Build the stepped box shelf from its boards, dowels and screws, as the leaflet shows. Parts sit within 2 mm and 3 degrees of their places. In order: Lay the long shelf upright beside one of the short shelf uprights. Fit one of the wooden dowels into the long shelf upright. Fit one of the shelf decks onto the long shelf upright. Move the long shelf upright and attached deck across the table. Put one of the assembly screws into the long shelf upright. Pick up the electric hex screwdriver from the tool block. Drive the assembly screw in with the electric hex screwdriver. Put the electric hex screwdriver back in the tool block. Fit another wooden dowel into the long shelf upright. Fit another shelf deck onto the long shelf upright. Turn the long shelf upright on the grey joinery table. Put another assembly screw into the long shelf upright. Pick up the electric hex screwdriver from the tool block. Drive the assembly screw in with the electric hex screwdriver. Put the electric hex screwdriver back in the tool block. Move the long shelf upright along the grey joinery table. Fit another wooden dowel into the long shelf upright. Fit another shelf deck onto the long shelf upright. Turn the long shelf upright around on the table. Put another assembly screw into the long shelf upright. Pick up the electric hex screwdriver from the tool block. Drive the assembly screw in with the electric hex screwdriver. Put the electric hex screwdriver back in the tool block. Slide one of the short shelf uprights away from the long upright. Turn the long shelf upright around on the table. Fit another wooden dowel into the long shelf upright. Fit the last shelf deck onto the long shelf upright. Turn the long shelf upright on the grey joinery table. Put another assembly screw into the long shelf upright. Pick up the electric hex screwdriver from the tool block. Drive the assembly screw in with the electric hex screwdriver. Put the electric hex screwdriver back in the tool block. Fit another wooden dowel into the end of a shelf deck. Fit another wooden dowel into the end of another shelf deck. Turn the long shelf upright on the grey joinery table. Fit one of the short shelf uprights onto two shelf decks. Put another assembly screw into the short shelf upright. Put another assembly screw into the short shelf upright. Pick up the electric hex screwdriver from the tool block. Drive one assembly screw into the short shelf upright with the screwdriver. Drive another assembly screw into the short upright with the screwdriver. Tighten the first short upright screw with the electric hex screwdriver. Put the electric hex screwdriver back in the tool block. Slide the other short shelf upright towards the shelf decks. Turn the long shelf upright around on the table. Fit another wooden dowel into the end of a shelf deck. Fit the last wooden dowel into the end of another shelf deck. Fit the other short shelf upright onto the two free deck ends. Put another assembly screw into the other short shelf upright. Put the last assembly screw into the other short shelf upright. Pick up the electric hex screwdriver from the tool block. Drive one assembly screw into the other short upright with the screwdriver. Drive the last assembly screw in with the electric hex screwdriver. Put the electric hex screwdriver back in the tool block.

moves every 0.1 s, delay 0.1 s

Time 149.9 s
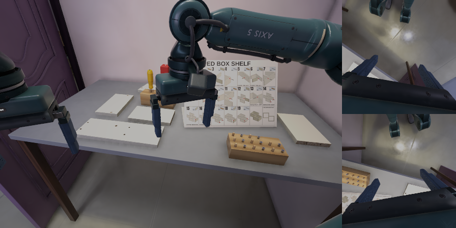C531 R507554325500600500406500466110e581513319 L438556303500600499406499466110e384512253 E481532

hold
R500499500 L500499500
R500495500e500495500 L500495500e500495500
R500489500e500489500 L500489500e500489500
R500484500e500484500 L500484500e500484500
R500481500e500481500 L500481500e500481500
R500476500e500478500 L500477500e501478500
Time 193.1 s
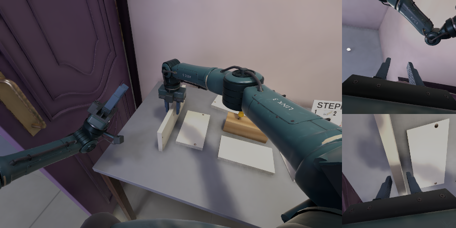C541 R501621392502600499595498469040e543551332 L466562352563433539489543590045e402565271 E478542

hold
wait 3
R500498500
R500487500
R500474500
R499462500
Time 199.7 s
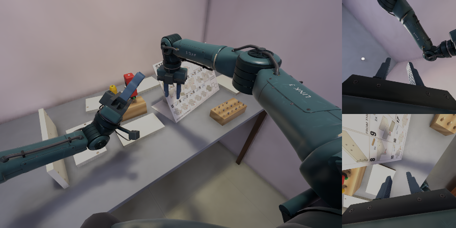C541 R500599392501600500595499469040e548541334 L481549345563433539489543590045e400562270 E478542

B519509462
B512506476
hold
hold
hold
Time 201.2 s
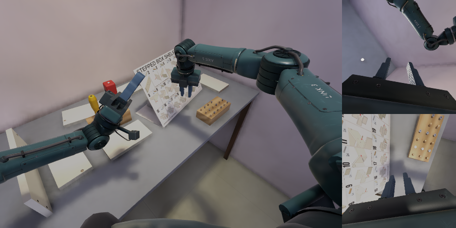C541 R519603401509597521595498468023e562540334 L481549345563433539489543590045e399562270 E478542

R550512521517500494500
R550513521517500495500
R550514521516500495500
R549515521516500495500
R547515520516500495500
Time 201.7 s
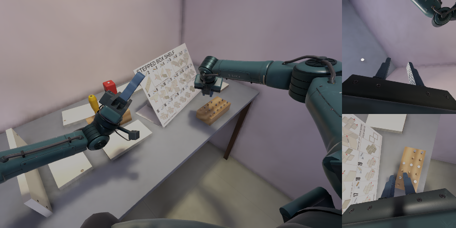C541 R543609411518587547594498467023e580543329 L481549345563433539489543590045e399562270 E478542

R545514518515500495500
R537511515512500496500e511506494
R526508511509500497500e505504498
R513504506
hold
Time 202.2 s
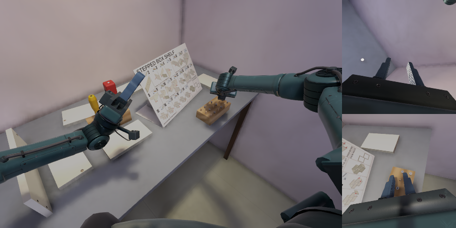C541 R565616421524571567594499467023e587547325 L481548345563433539489543590045e399561270 E478542

R500500500
hold
hold
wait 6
R499509504
R498519508501500501500
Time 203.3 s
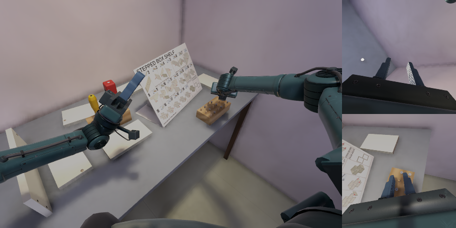C541 R565616421524570567594499467023e587547325 L481548345563433539489543590045e399562270 E478542

R498521507
R500517504
R500514501
R499512500
R500508500
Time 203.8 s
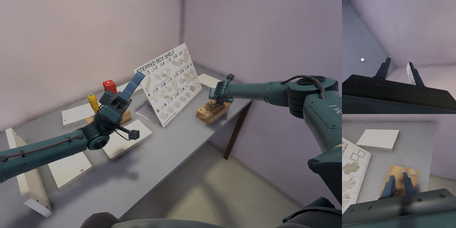C541 R564626424523570567594500467023e582553327 L481548345563433539489543590045e399562270 E478542

hold
hold
hold
R500500500500500500477
hold
hold
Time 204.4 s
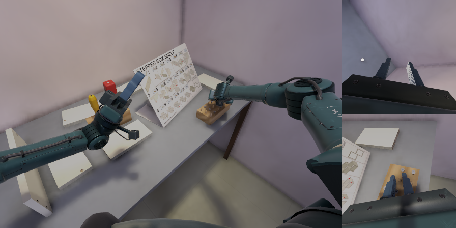C541 R564627424524570567594500467014e581554327 L481548345563433539489543590045e399561270 E478542

hold
hold
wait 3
R500492500
R500485500
R500480500
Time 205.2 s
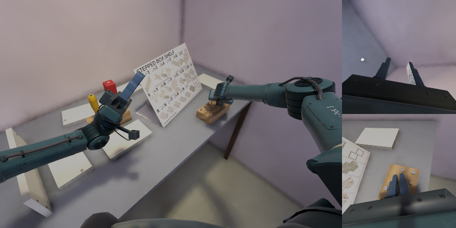C541 R564626424524570567594500467006e582553326 L481548345563433539489543590045e399562270 E478542

R500480500
R500480500
R500483500
R500489500
hold
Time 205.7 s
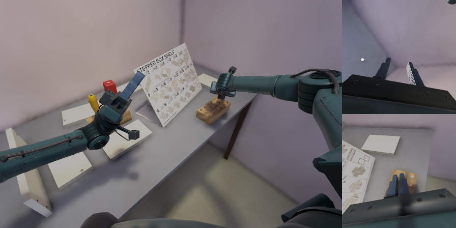C541 R564617424524570567594500467006e586548326 L481548345563433539489543590045e399561270 E478542

hold
hold
R485498492498499504500 L498495493508501502495
R469496483496497507500e505492498 L496490485516503505500
R456494475495496510500e505492499 L492487477523505508500
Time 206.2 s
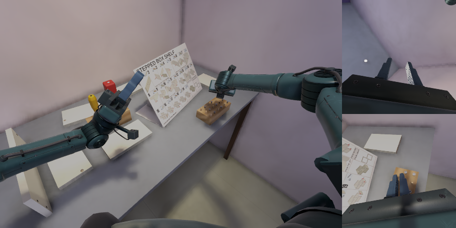C541 R560614421520572566595503468006e586548325 L481547343565431533489535593040e399561270 E478542

R448495470493496513500e504492499 L488488470528506511500
R445495467492496513500 L484493465529507513500
R444495467492495513500 L480499462528508515500
R443496466492496513500 L475507461527508517500e483473490
R444498466491496513500 L471514462526509519500
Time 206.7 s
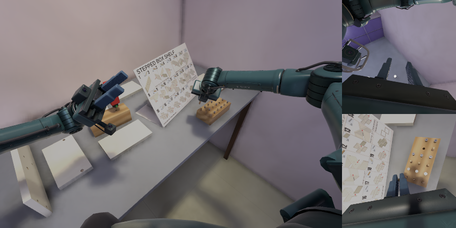C541 R535612406500581558595519474006e588544325 L474543328580440496498490599040e394551269 E478542

R444498466491496513500 L467521463524509521500
R444499465491497513500e489502505 L464527464522509523500
R445500465491497512500e486502506 L460532467519509525500
R445500465490497512500e483503507 L457536471517509526500
R446501464489498512500 L455539475515508527500
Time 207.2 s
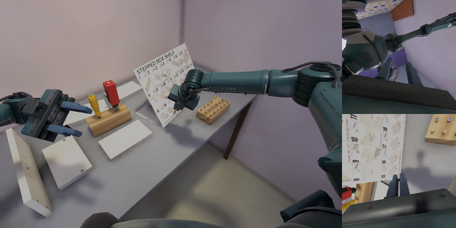C541 R505611387477587544590536475006e582546328 L456555308592484464525455586040e385538261 E478542

R446502464490498511500 L454541478512507527500
R447503463490498511500 L453541481510506527500e492483486
R447504463489498511500 L453542484508505528500e494482487
R448505463489499510500 L452542487507503530500
R449507462488499510500 L451543489505502530500
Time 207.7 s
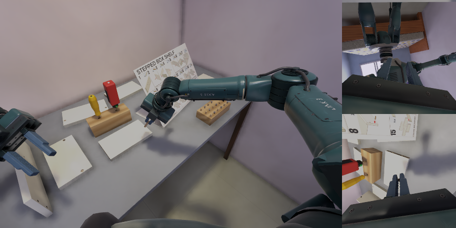C541 R473613365456587523581550469006e570550331 L428579296579542455560462571040e379529252 E478542

R449507461488499510500 L452543490503501531500e495496490
R450508461488499509500 L456541492501500531500e495502490
R450509461488499508500 L465533494501499526500e495505491
R451510461488500508500 L475524496500499519500
R452512460487500508500e467518493 L487512498500499510500
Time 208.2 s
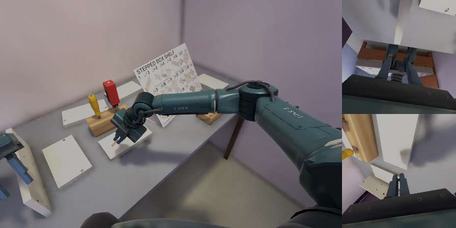C541 R446617343442581503573554458006e554559331 L406599291547577457572495570040e376528246 E478542

R454514459487500508500
R455515459487501507500 L500500500
R455516459486501506500
R457518459486501506500
R460519460487501505500
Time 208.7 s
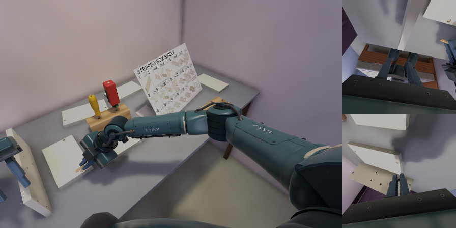C541 R421625321432571483566550444006e535571324 L404601291543579457571499570040e376528246 E478542

R468517467489501504500
R477513476492500503500
R488507488496500502500
R497502496
R501500500
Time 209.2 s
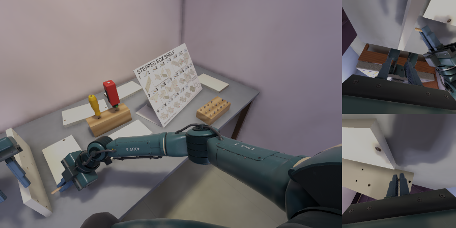C541 R408631307428564473563544436006e521580314 L404601291543579457572499570040e376528246 E478542

hold
hold
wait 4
L498515502499501500500
L496530504
L496538503499500501500e503526511
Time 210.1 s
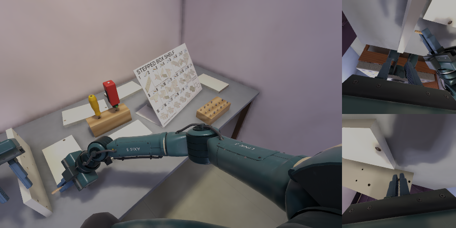C541 R408631308428564473563544436006e521580314 L403606291543579456572499569040e376529247 E478542

L498539502
L500537500500500500500
L500530500
L500518500
hold
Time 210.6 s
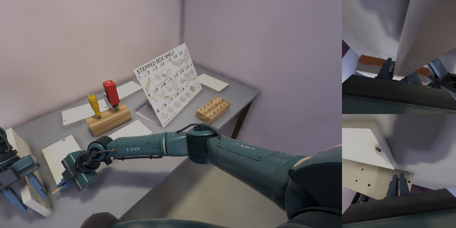C541 R408631307428564473563544436006e521580314 L403624292543579455572500569040e379541252 E478542

hold
hold
L500500500500500500460
hold
hold
hold
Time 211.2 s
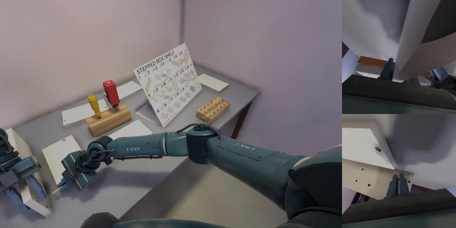C541 R408631307428564473563544436006e521580314 L403624292543579455572500569028e379542252 E478542

hold
hold
hold
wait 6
R503504490
R506508482499500501500
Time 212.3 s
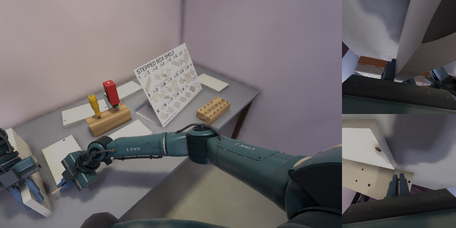C541 R408631307428564473563544436006e521580314 L403624292543579455572500569018e379542252 E478542

R503508482
R498504486
R494501489
R494500492
R496501496
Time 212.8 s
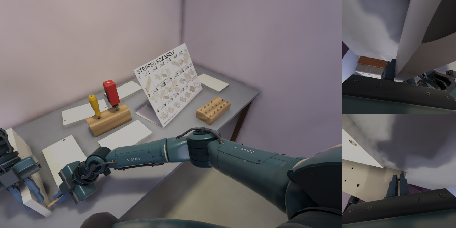C541 R408634299428563473563544436006e522582313 L403624292543579455572500569018e379542252 E478542

hold
R500500500
hold
L500500501
R498500498 L501500502
R496500497 L502500503501500499500
R496500496 L503500503502499498500
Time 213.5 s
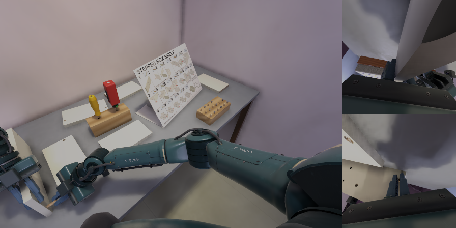C541 R407634298428563473563544436006e521582312 L403624292542579455572501569018e379542253 E478542

R495500494 L504500504503499497500
R494500493499500501500 L505500505
R493500493 L507500506503499497500
R492499492499499501500 L508500507504498496500
R491499491499499501500 L509500508505498495500
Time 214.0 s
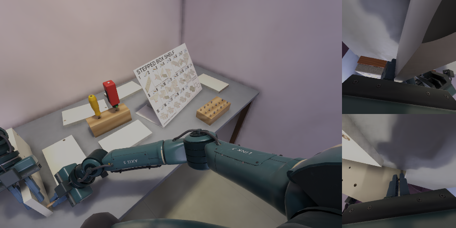C541 R406634298427563473562544435006e520582311 L402624292542579455572501569018e379542253 E478542

hold
R492499491
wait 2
R494499493 L507500506504499496500
R496499494 L505500504503500497500
R497499496500500501500 L503500502502500498500
R499500497500500500500 L501500500501500499500
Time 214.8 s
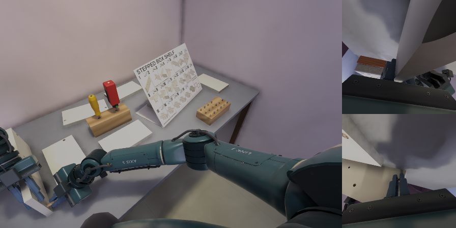C541 R406634297428563473563544436006e520582311 L403624292543579456572500570018e379542253 E478542

R501500499 L499500498500501500500
R502500501500500500500 L498500497499501501500
L497500497499501502500
hold
hold
hold
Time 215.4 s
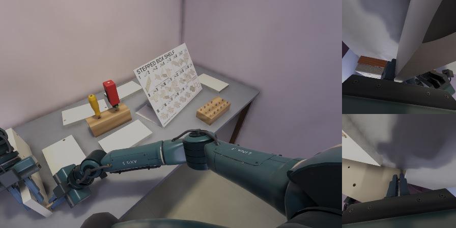C541 R406634297427563473562544435006e520582311 L403624292542579455572501569018e379542252 E478542

R502500502 L499500500500500501500
R501500501500500500517 L500500501500500500522
hold
hold
hold
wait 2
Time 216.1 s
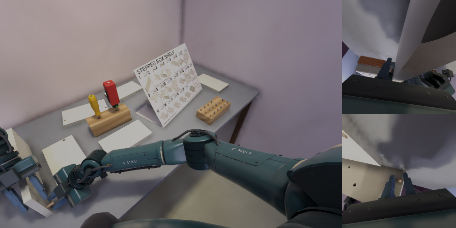C541 R406634297427563473562544436023e520582311 L402624292542579455572501569040e379542253 E478542

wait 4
R501499501 L500498500
R506497506 L500487500
R511493511 L500474500
R513485512 L500462499
R512480512 L500456499
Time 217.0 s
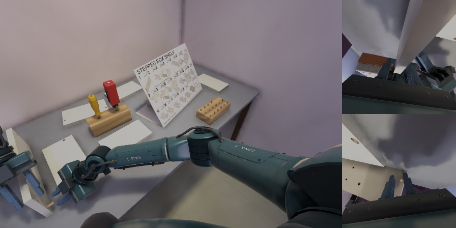C541 R409633299427563473562544435023e523582313 L402619292542579455572501569040e378539251 E478542

R509480510 L500461500
R507484507 L501472500
R504491503 L500485499
R501497501
hold
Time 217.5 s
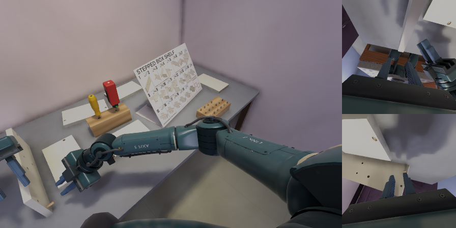C541 R413624304427563473562544435023e528578319 L402602292542579456572501569040e376531246 E478542

hold
L506490510503495504540
L511481521506489509500e502482500
L512481536508483513500e507478508
L511490548509479516500
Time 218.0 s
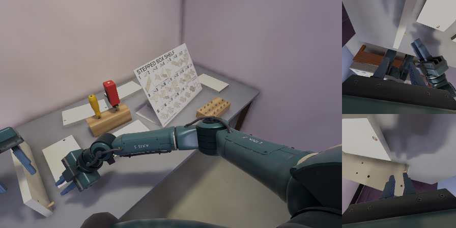C541 R413624304427563473562544436023e528578319 L405597298539585465564502577056e376528246 E478542

L508508554510478517500
L505525552510479516500
L505538545509481514500
L506543537508484512500
L506538526506488509500
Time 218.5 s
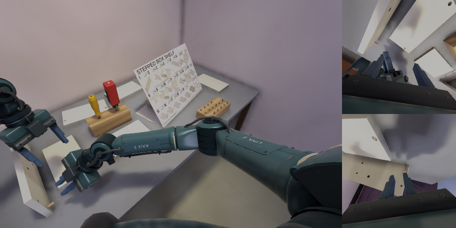C541 R413625304427563473562544436023e528578318 L409607324521597491530502595080e384525259 E478542

L505529516504492507500
L502516507502495504500
hold
L499501500501500500500
hold
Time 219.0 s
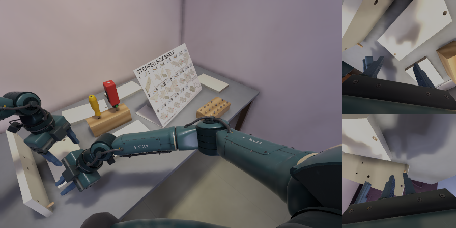C541 R413624304427563473562544436023e528578318 L411617330513599498519500598080e389529266 E478542

hold
hold
L500500500
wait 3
R503491493507496499540
R506481488514491499540e500478513
R513474491521486498540
R520473498524483497540
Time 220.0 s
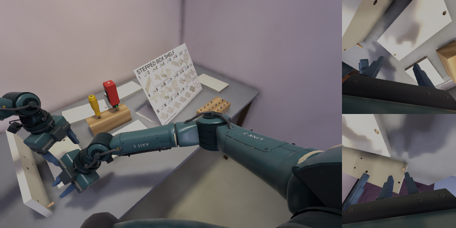C541 R415621301430567475567550444036e528573321 L411617330513599498520499598080e389529265 E478542

R526474512525482496540
R530477525526481496540
R533481537525481495540
R534485544523481494538
R533489548521482493500
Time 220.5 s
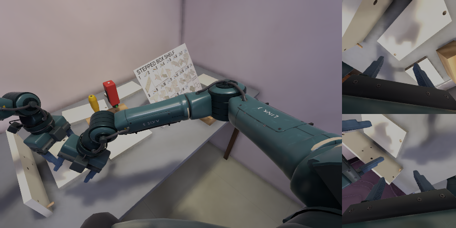C541 R429608310440580489580560496081e536556330 L411617330513599498520499598080e389529265 E478542

R532492550519483493500
R530494552518484493500
R528496554518483492500e515483503
R525499555519482491500e508484502
R523501555519481490500
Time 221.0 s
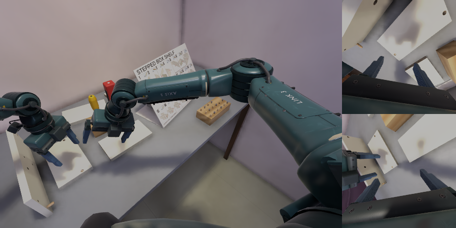C541 R444603335451587501581545538110e546545334 L411617330513599498520499598080e389529265 E478542

R517503551519480488500
R510505544519480487500
R502506530516483489500
R498505517511488492500
R497503507506494496500
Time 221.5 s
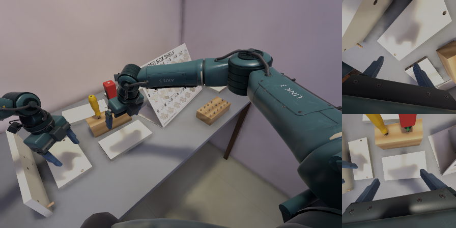C541 R453605363468593519564507577110e543541334 L411617330513599498520499598080e389529265 E478542

hold
hold
R500500499500500500500
hold
R500500500
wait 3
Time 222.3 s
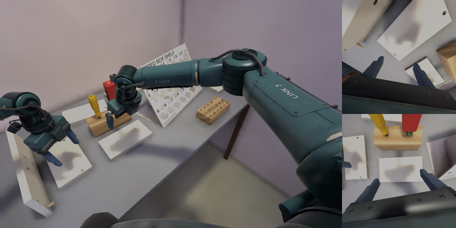C541 R452606364470593522560500580110e540541333 L411617330513599498520499598080e389529265 E478542

R497513502
R494526504
R492536506
R491539507
R491539506
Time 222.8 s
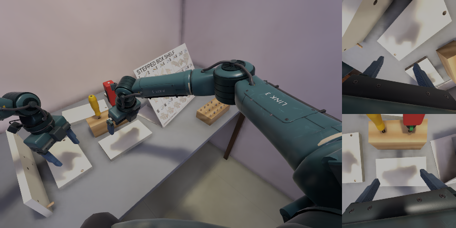C541 R449618366470593522560500580110e536546332 L411617330513599498520499598080e389529265 E478542

R492535506
R494527504
R497520502
R499516501
R500514500
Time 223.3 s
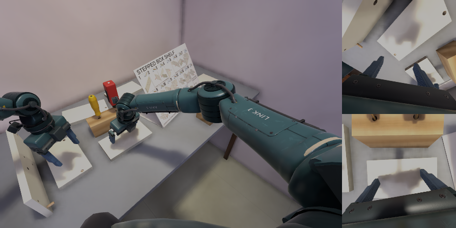C541 R446633368470593522560500580110e528557328 L411617330513599498520499598080e389529265 E478542

R500514500
R500512500
R501510499
hold
hold
R510509490499497498500
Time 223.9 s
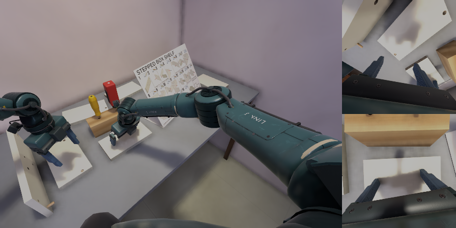C541 R445636369469592523560500580109e527560327 L410617330513599499520499598080e389529266 E478542

R519508481499495498500
R526507475499494498500
R528507473498494498500
R527507472498494498500
R527507472498494498500e526493505
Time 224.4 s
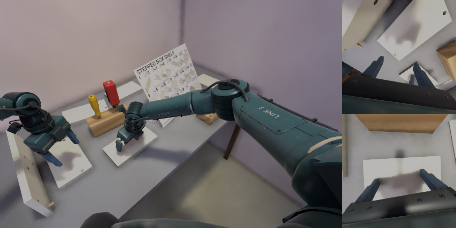C541 R453636361468593521554500584109e539557331 L411617330513599498520499598080e389529266 E478542

R527507472498493498500
R527506472498493498500
R527506472498494497500
R527506472498494497500
R527506472499494498500
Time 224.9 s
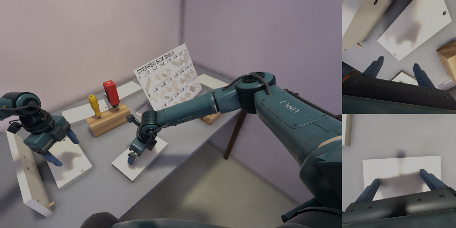C541 R467636346468593516543500590109e553553333 L411617330513599498520499598080e389529265 E478542

R527506472499494498500
R527506472498493498500
R527505473498493498500e520498497
R524505475499495498500e518498497
R520503479499496498500e514499497
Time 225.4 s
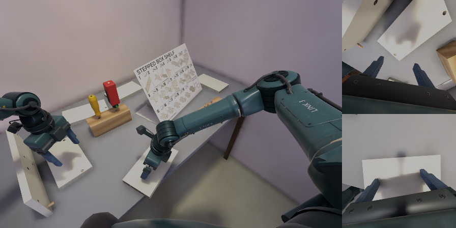C541 R481637333468594511533500595109e566552332 L411617330513599498520499598080e389529265 E478542

R513494487499497498500e509493499
R506483495
R503471499
R505464498
R508454498
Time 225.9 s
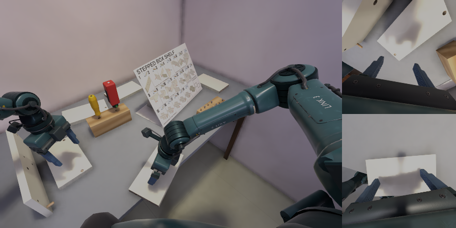C541 R487630327469595509529500596110e572547331 L411617330513599498520499598080e389529265 E478542

R510448497e518471496
R509454497e516474495 Le500500500
R507467498e512483495
R504483499e507492497
R501494499e502497499
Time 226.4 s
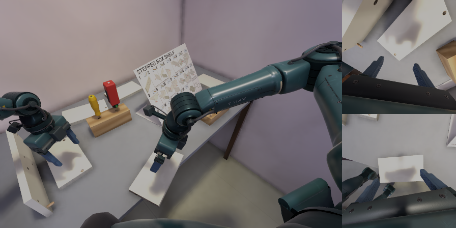C541 R491606326469595510529500596110e581534329 L411616330513599498520499598080e389529265 E478542

Re499498500 Le501496501
hold
R500501501
hold
hold
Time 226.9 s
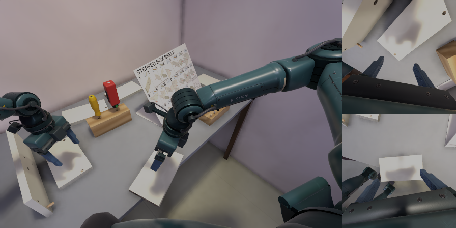C541 R491605325469595509528500596110e581534328 L411617330513599498520499598080e389529266 E478542

hold
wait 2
R498496489493496503460
R496493476486492507460
R495490466481490511460
R493488461477490514460
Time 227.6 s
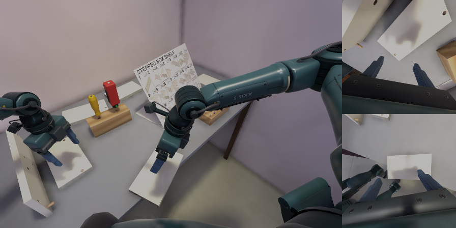C541 R491603319463593494521515597093e584535327 L411617330513599498520499598080e389529265 E478542

R492486461475491517460
R491486464474493518465
R492486468474497518500
R492487473474500519500
R494489478474504519500
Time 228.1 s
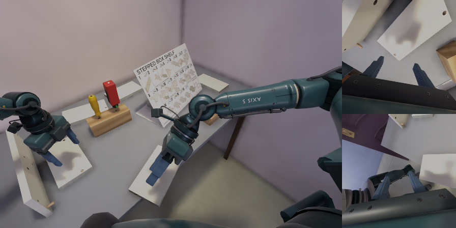C541 R486596299441563450497560580048e592545322 L411617330513599498520499598080e389529265 E478542

R496490484474507518500
R498493490475510517500
R500496495476513516500
R504501500477517514500
R507505504478520512500
